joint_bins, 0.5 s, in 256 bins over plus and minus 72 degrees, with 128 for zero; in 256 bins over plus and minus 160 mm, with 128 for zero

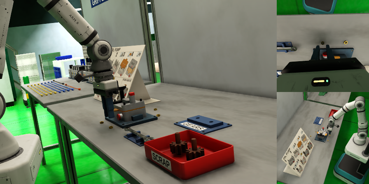R joints -19 14 130 0 36 0, 423 122 52, 0 0 -100, -32 95 0, 22. Torso joints 442. Camera 355 -971 301, 16 97 -17, 97 -18 -13

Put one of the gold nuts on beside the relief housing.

128 131 130 128 123 133 50 128
